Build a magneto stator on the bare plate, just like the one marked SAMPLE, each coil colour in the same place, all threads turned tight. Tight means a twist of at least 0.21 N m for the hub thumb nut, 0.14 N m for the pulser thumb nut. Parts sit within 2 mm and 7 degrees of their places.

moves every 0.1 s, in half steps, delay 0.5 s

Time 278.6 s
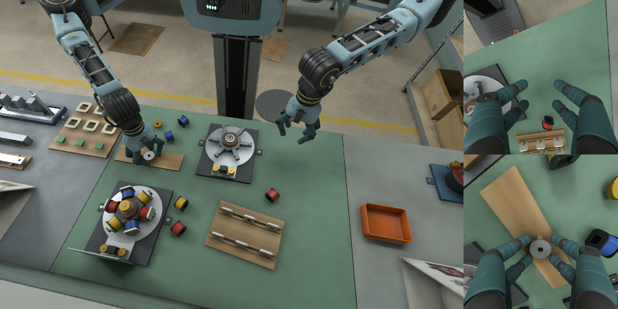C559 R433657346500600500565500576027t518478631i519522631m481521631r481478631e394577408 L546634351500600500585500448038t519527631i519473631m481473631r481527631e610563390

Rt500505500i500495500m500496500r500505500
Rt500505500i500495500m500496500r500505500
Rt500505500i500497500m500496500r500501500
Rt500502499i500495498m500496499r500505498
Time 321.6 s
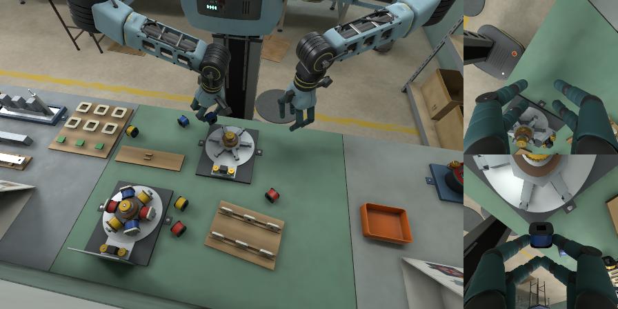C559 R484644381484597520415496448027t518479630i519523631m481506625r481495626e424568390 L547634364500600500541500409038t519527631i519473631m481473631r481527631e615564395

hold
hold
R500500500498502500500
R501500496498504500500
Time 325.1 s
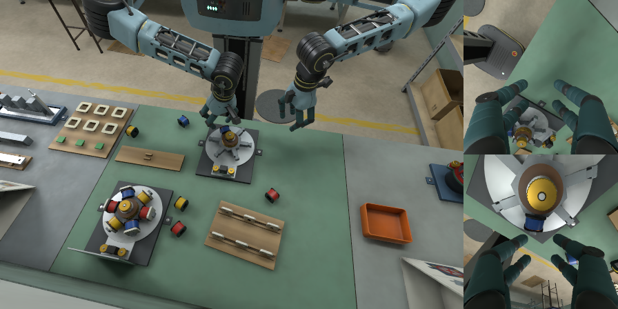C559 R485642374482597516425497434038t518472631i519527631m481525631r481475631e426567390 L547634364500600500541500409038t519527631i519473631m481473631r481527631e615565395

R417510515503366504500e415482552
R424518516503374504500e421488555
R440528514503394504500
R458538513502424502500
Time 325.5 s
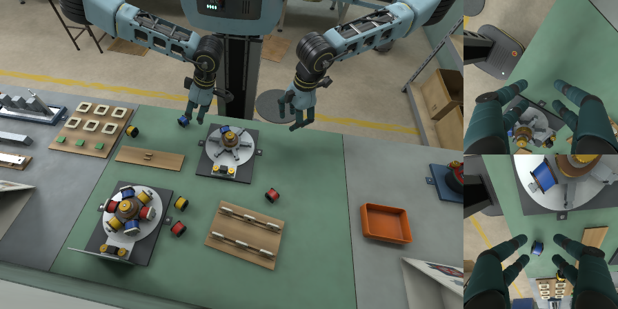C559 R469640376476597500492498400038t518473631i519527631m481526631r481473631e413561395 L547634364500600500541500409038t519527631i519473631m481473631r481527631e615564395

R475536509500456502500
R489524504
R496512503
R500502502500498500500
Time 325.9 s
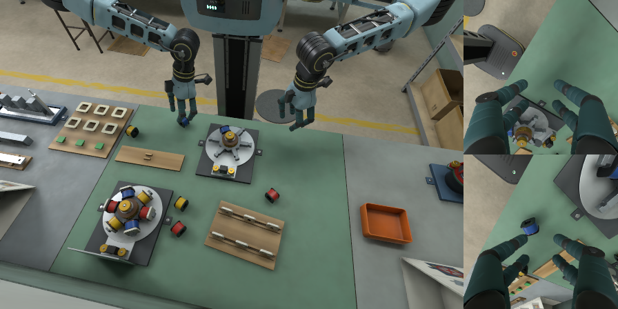C559 R457642378481597485561499421037t518473631i519527631m481527631r481473631e399559404 L547634364500600500541500409038t519527631i519473631m481473631r481527631e615564395

R500500502
hold
R498502502
R501512504
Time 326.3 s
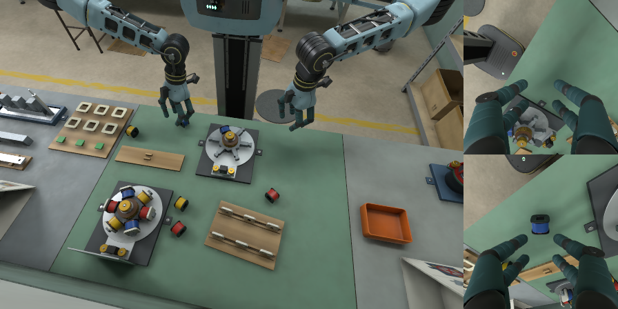C559 R454647378484597482575500434037t518473631i519527631m481527631r481473631e396560406 L547634364500600500541500409038t519527631i519473631m481473631r481527631e615564395

R501522504500498500500
R501530504
R499532504
R499526504
R498518502t500506500i500494500m500495500r500506500
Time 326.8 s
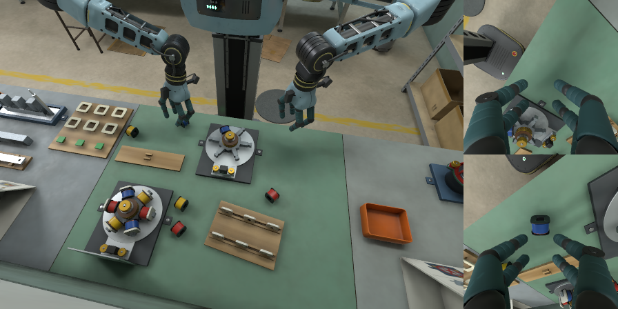C559 R454648378484597482575500434037t518473631i519527631m481527631r481473631e396561406 L547634364500600500541500409038t519527631i519473631m481473631r481527631e615564395

R500510502t500503500i500497499m500497500r500504499
Rt500509498i500485496m500486497r500515496
Rt500499500i500501500m500496500r500505500
Ri500501501m500497501r500503501
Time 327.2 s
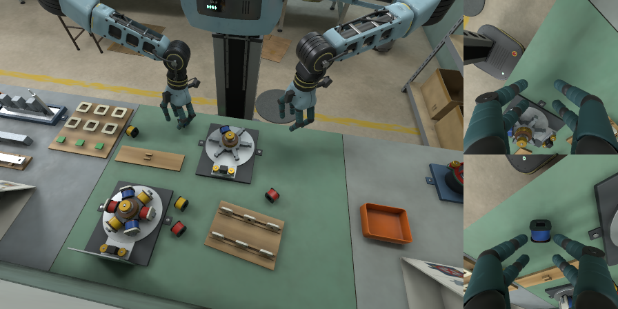C559 R454653379484597482576500435037t518473631i519527631m481527631r481473631e397564405 L547634364500600500541500409038t519527631i519473631m481473631r481527631e615564395

Rt500499500m500498501r500501501
Rt500502500i500496500m500498500
Rt500512497i500482494m500484494r500516494
Rt500521493i500470487m500474487r500527487
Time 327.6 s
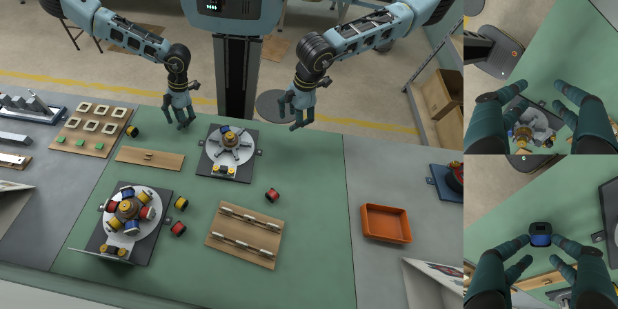C559 R454654379484597482576500435030t518477631i519523631m481518630r481483629e397565404 L547634364500600500541500409038t519527631i519473631m481473631r481527631e615564395

Rt500523490i500466483m500472484r500529483
R500496502m500481488r500519487
R504472497500498500500t500523490i500464482m500479487r500520487
R512446489500492500500t500523491m500480488
R536418468500480500500
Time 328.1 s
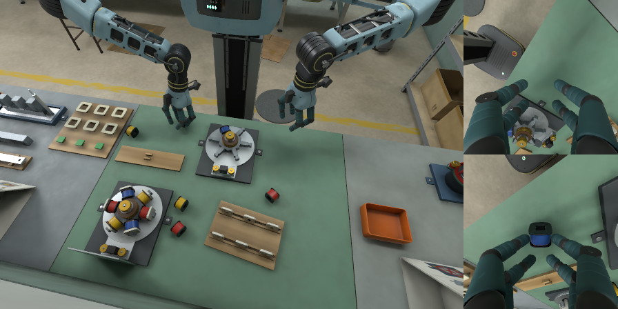C559 R454654379484597482576500435029t518477631i519522631m481510628r481491628e397565404 L547634364500600500541500409038t519527631i519473631m481473631r481527631e615564395

R560406445500464498500e533450483
R584406423500452498500e551450471
R596414413500444498500
R605426407498440498500
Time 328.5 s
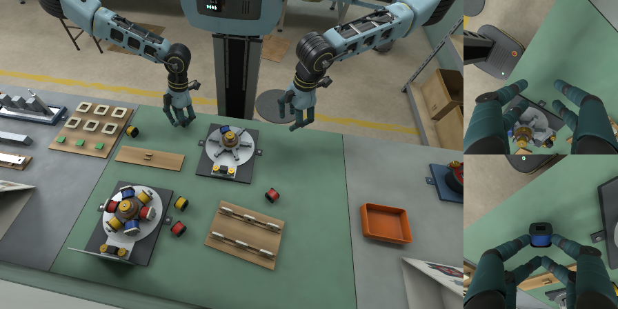C559 R454652378484597481576500435027t518479630i519522631m481506626r481496626e397563405 L547634364500600500541500409038t519527631i519473631m481473631r481527631e615564395

R610436402497436496500
R614450399497434496500
R616462399499432496500
R618478398499432496500e602522461
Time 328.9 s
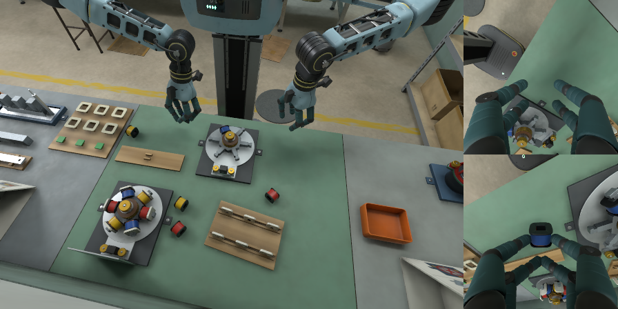C559 R462639371488597479586500448027t518479630i519522631m481506626r481496626e402557402 L547634364500600500541500409038t519527631i519473631m481473631r481527631e615564395

R616498401499432494500
R604534409497440495500
R585570425497450496500
R553600452497466496500
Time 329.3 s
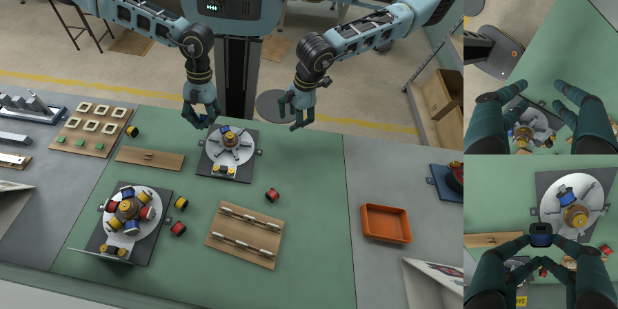C559 R483627352497597476599499486027t518479630i519522631m481506626r481496626e418555394 L547634364500600500541500409038t519527631i519473631m481473631r481527631e615564395

R528612476
R507602494e526558499
R498580502e516540501
R496548503496500501500
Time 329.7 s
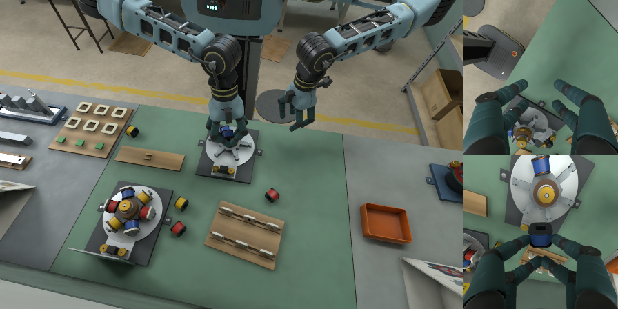C559 R502628336508597479597497523027t518479630i519522631m481506626r481496626e436563388 L547634364500600500541500409038t519527631i519473631m481473631r481527631e615564395

hold
hold
hold
hold
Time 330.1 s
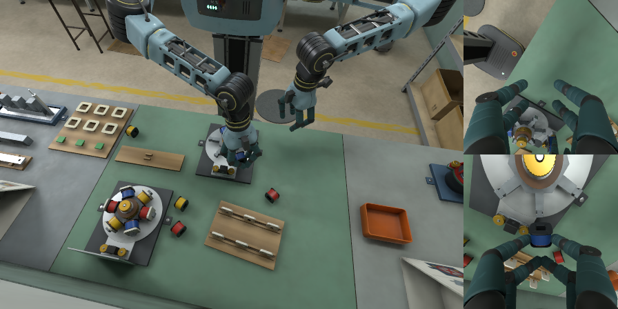C559 R507645331512597479594496534027t518479630i519522631m481506626r481496626e442573388 L547634364500600500541500409038t519527631i519473631m481473631r481527631e615564395

hold
R496500503
R496502501
hold
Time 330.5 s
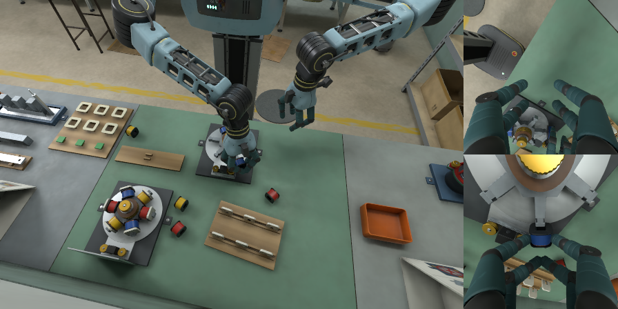C559 R508650331511597478594497534027t518479630i519522631m481506626r481496626e443574388 L547634364500600500541500409038t519527631i519473631m481473631r481527631e615564395

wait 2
R495500503
R493500507
R490500512
R489500517
R489500525
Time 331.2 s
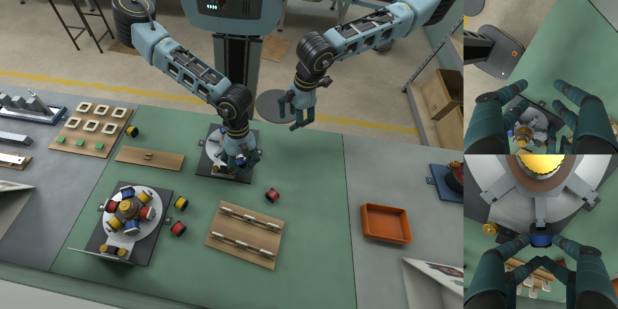C559 R507650331511597478594497534027t518479630i519523631m481506626r481496626e443574388 L547634364500600500541500409038t519527631i519473631m481473631r481527631e614564395

R488498533
R484500542
R483498544
R485500538
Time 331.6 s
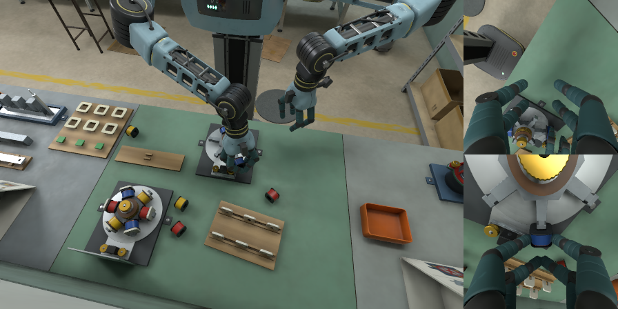C559 R507650332511597478594497534027t518479630i519523631m481506626r481496626e442574388 L547634364500600500541500409038t519527631i519473631m481473631r481527631e614564395

R490500529
R493500518t500521492i500463481
hold
hold
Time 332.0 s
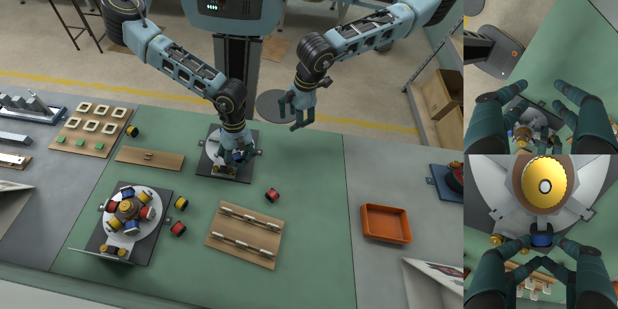C559 R504650338511597478594497534027t518480630i519523631m481506626r481496626e436572388 L547634364500600500541500409038t519527631i519473631m481473631r481527631e615564395

R497500505
hold
hold
Rt500516494i500471487m500484491r500515491
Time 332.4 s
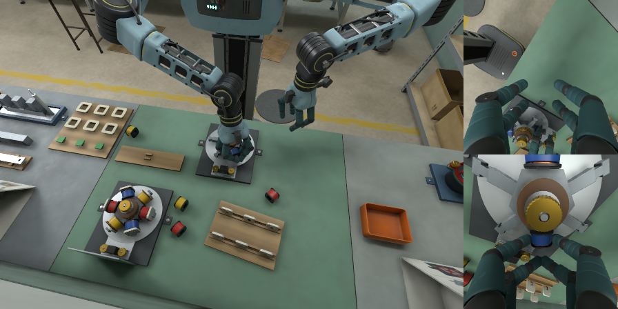C559 R503650341511597478594497534027t518480630i519523631m481506626r481496626e434571388 L547634364500600500541500409038t519527631i519473631m481473631r481527631e615564395

Rt500506498i500489497m500494497r500505497
Rt500499500i500501500m500501500r500499500
Rt500497500i500503500m500503500r500497500
Rt500496500i500503500m500503500r500497500
hold
Rt500501500
Ri500498500m500508502r500491502
R498492502t500501501i500497500m500511503r500488503 L498496500
R498466502t500499501m500512504r500488504 L496476489500496500500
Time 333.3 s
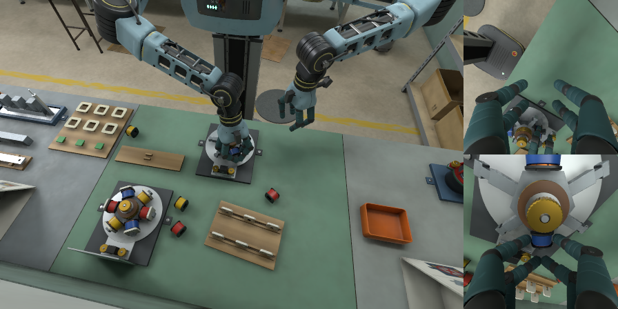C559 R503650341511597478594497534033t518477630i519527632m481508627r481493627e433571388 L547634364500600500541500409038t519527631i519473631m481473631r481527631e614564395

R493436504500498500500t500496500i500501499m500511502r500489502 L494454469500490500500
R466410511502492500500t500497500m500508501r500492501e457448509 L487450425500480500500
R431400520505482503500m500505501e426440519 L478462384500468500500
R392416532509472504500r500497501e400448531 L474492362500462500500
